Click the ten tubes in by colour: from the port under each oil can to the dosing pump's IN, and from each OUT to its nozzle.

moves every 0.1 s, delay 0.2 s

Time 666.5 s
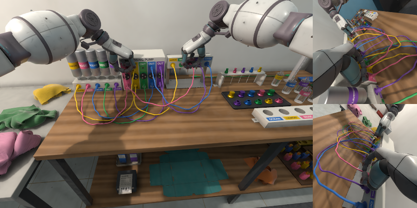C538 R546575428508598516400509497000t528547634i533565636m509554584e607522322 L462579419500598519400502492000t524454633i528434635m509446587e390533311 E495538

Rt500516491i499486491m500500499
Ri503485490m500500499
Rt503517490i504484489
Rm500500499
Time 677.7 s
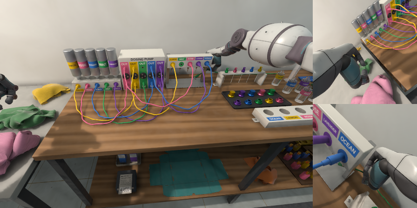C538 R582594457493599511460487591000t523549635i528564636m509556578e616529317 L371576346500600500491500400004t524460633i527424636m509446593e329533213 E495538

R502505478495507506500e520488486
R503503472496503503500
R504501467498499501500
R504501464499496500500
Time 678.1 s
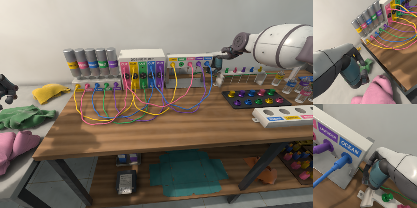C538 R582596450485599504474492596000t523549635i528564636m509556578e621526313 L371577346500600499491499400004t524460633i527424636m509446593e329533213 E495538

R505501463499495500500e529491475
R504500463499496500500
R502497461498497499500
R502495458498498497500
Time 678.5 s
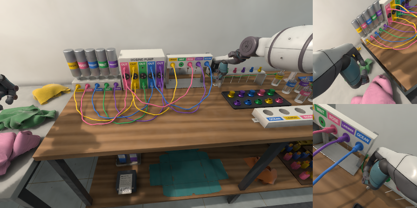C538 R584597434484599502470493595000t523549635i528564636m509556578e636521300 L371577346500600500491500400004t524460633i527424636m509446593e329533213 E495538

R500490455498500495500e526490469
R499486453497502495500e527497467
R500486451497501497500e527503466
R502487450497499500500
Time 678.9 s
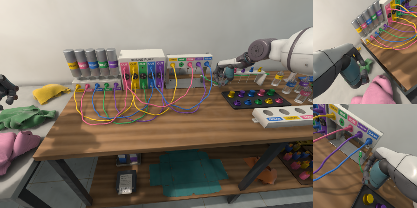C538 R585595418489599501469496595000t523549635i528564636m509556578e645518290 L371577346500600500491500400004t524460633i527424636m509446593e329534213 E495538

R503489448497497502500
R503489448497496503500e526517461
R503490448498496503500e524519460
R503490449498496503500e522515458
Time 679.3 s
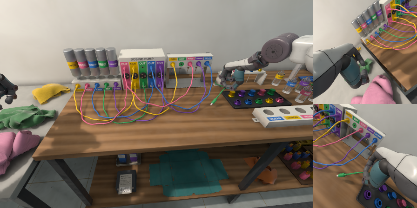C538 R585589396490600498468499595000t523549635i528564636m509556578e657519274 L371576346500600500491500400004t524460633i527424636m509446593e329533213 E495538

R503488450498496504500e519511458
R503485452497497504500
R503477458496497505500
R503468465496497506500
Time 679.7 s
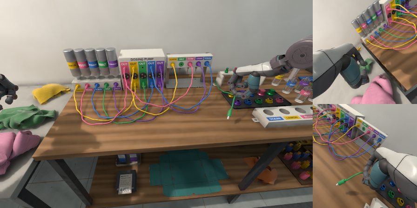C538 R586584372486599496463498593000t523549635i528564636m509556578e668528252 L371576346500600500491500400004t524460633i527424636m509446593e329533213 E495538

R503460471496497506500
R502456474496497506500
R502454475496497506500
R502453475496497507500
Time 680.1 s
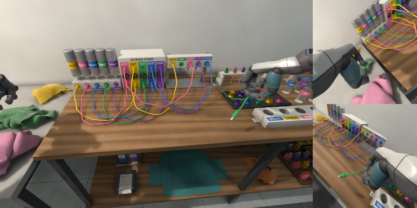C538 R587570357478597492460499592000t523549635i528564636m509556578e671531241 L371576346500600500491500400004t524460633i527424636m509446593e329533213 E495538

R503452476496497507500
R503452477496497507500
R502451480496498507500
R502450484495498507500
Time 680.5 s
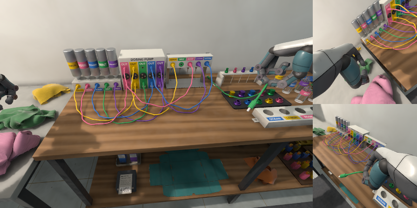C538 R587550346470594486457499590000t523549635i528564636m509556578e672532235 L371576346500600500491500400004t524460633i527424636m509446593e329533213 E495538

R502448489495498507500e498495510 Le500499500
R501447493495498507500
R501448494495498508500
R501446494496499508500
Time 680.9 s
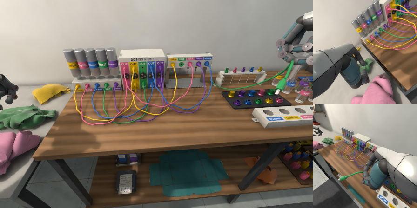C538 R588528339461590481455500589000t523549635i528564636m509556578e672529238 L371576346500600500491500400004t524460633i527424636m509446593e329533213 E495538

R501447494496499508500
R501448494495499508500
R501450494495499507500
R501453494496499507500
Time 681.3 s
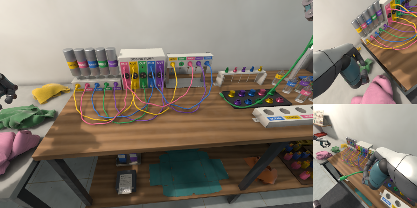C538 R587506336451584475453499588000t523549635i528564636m509556578e670524243 L371576346500600500491500400004t524460633i527424636m509446593e329533213 E495538

R500462495497499506500e495494515
R500474496498499504500e496499513
R500488499e498501507
R500496500e499500503
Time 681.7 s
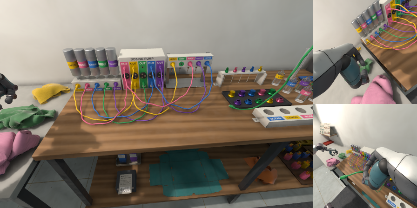C538 R587487333444577470452500588000t523549635i528564636m509556578e668522250 L371576346500600500491500400004t524460633i527424636m509446593e329533213 E495538

hold
hold
hold
hold
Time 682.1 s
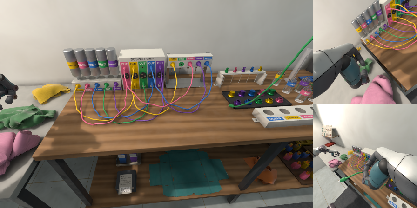C538 R587486333444577470452500588000t523549635i528564636m509556578e668522250 L371576346500600500491499400004t524460633i527424636m509446593e329533213 E495538

hold
R500501500
hold
hold
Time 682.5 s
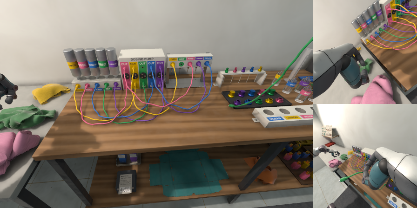C538 R587486333444577469452500588000t523549635i528564636m509556578e668522250 L371576346500600500491500400004t524460633i527424636m509446593e329533213 E495538

hold
R494497495
R485493489
R474490482
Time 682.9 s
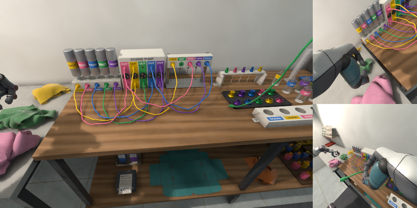C538 R587486333444577469452500588000t523549635i528564636m509556578e668522250 L371576346500600500491500400004t524460633i527424636m509446593e329533213 E495538

R466491480t505527482i505476482
R459499485500501500500t505523485i505479485m500500499
R456508493501502499500t504519488i504482488m500501498
R454516499t503517489i503484489e496495509
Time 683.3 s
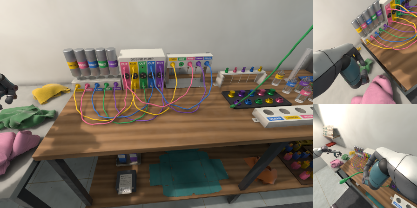C538 R577483326444577470452500588000t523549635i528564636m509556578e667521251 L371576346500600500491500400004t524460633i527424636m509446593e329533213 E495538

R453520502500501499500t504520487i504482487m500500501e495494511
R453521503501502499500t504523485i504480485
R452521503501502499500t505525483i505478483
R452521503501502499500t505527481i505476481
